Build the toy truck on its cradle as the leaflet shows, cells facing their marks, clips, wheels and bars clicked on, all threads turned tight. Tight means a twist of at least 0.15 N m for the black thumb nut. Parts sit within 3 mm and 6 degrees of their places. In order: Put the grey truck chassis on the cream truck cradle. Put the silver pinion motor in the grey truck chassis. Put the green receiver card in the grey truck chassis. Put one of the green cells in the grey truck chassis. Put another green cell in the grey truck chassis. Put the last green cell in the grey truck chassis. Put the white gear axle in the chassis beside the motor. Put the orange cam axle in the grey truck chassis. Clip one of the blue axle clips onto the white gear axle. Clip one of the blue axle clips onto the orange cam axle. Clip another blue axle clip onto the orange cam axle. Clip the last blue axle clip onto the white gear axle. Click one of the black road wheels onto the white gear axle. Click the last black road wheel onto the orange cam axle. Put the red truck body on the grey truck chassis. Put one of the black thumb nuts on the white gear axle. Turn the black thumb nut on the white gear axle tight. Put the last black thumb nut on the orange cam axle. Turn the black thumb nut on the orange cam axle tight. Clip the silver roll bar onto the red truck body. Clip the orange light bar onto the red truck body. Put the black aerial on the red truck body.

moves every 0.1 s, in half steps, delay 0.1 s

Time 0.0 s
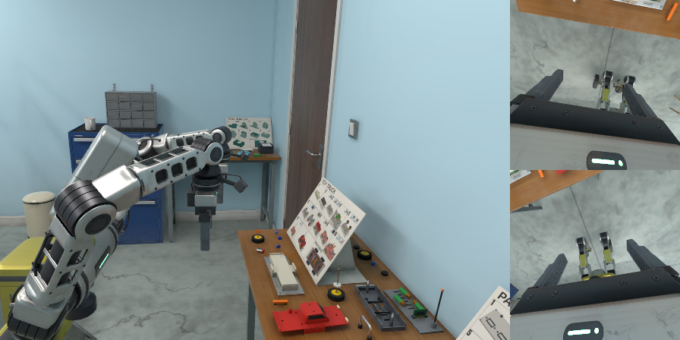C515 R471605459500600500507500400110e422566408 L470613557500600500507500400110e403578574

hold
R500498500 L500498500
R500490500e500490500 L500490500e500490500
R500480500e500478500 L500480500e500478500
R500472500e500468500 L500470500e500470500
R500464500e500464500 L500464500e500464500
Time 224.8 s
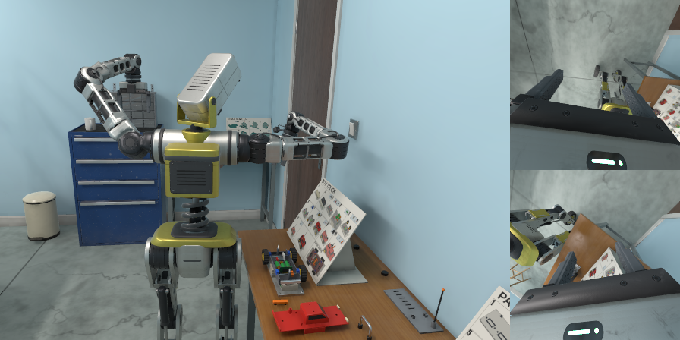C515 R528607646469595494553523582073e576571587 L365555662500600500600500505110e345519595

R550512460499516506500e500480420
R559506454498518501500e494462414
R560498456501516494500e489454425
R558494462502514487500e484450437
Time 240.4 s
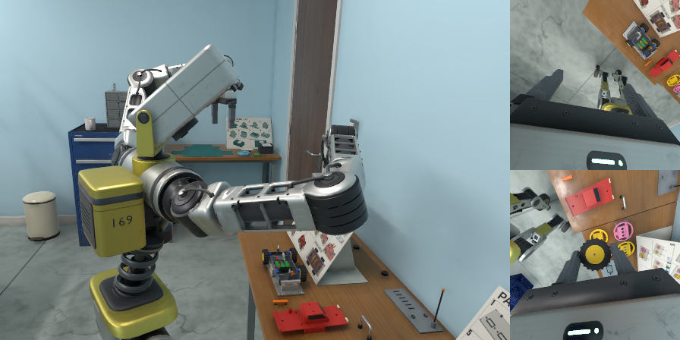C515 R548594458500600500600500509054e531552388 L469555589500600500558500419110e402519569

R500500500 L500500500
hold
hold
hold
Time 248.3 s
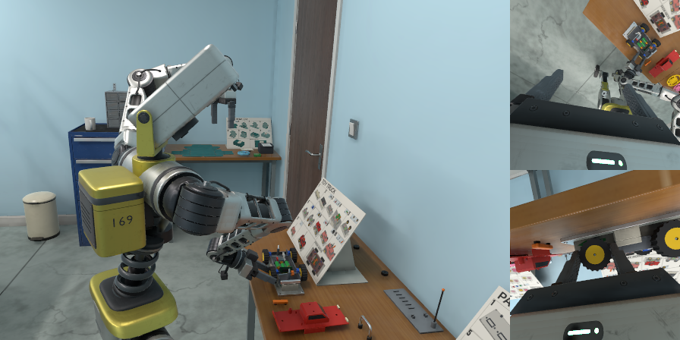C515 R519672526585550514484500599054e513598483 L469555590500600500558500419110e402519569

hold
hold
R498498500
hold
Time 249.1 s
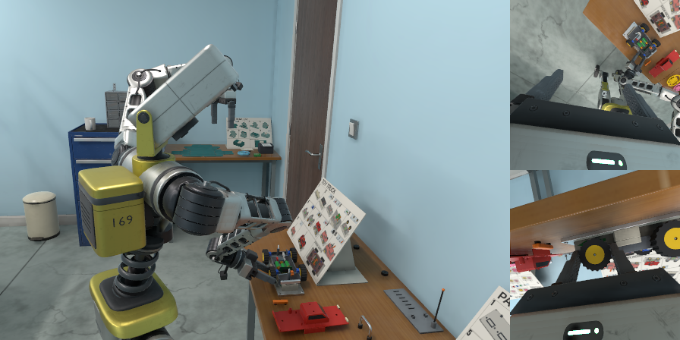C515 R518672526585550514484500599054e513598483 L469555590500600500558500419110e402519569

R500500500500500500513
hold
hold
R500490500
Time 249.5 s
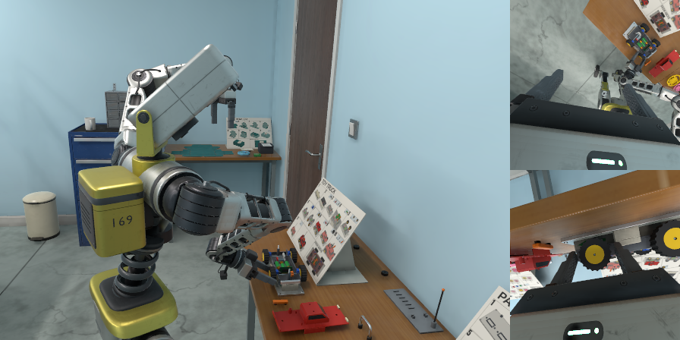C515 R518672526585550514484500599067e513598483 L468555590500600500558500419110e402519569

R500476500
R500464500500496500500
R500456500500492502500
R498448504498480506500
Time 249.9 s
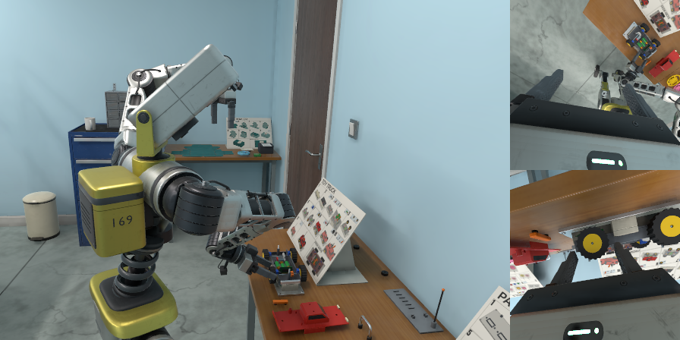C515 R518667526585550515483500598067e515594483 L468555590500600500558500419110e402519569

R498438508496464510500
R496426510494452514500
R494412510492442518500e559382447 Le500500500
R494406510490436518500e555370427
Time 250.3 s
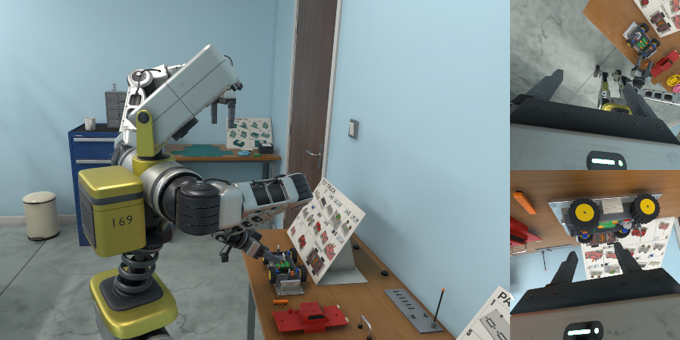C515 R517651528572559538453501588067e525579478 L468555590500600500558500419110e402519569

R494410506486434518503e546378407
R500418502484434516500e536390391
R510430498482436514500e524408386
R526446492480436510500e510424394
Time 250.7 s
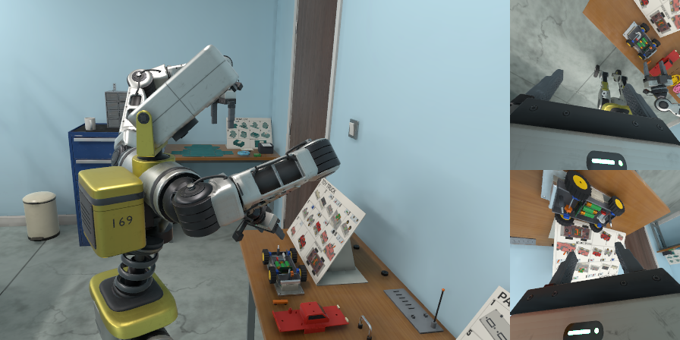C515 R516633529543570557420501560070e536552458 L468555590500600500558500419110e402519569

R540466489480436508500e487420420
R542480489484448508500e467420461
R534488493490466504500
R524500492494478500500e474464508
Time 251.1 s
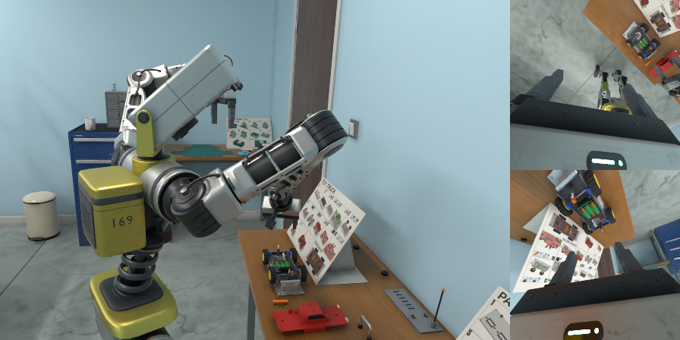C515 R525624526509581558401500515070e533534442 L468555590500600500558500419110e402519569

R522504490494482500500e490486504
R526504490494482500500e504502492
R526502494494482500500e518518480
R522506494494482500500
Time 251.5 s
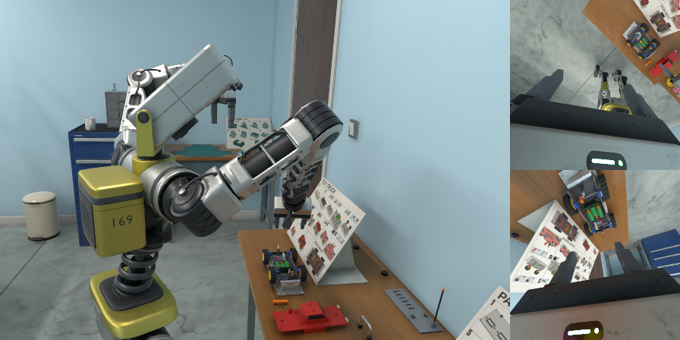C515 R530625525502583556400501501070e531530442 L468555590500600500558500419110e402519569

R524506486492476500500
R537512465488462498500e553600425
R547516445484448498500e545610425
R541518425482440496500e523576440
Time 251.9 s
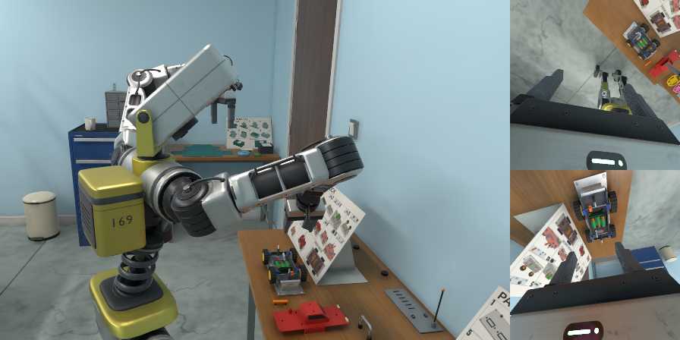C515 R537627519490587548403501478070e540545430 L468555590500600500558500419110e402519569

R528518412480434492500e509542458
R514520404482432488500e501520460
R506524398482434486503
R502534406484434484500
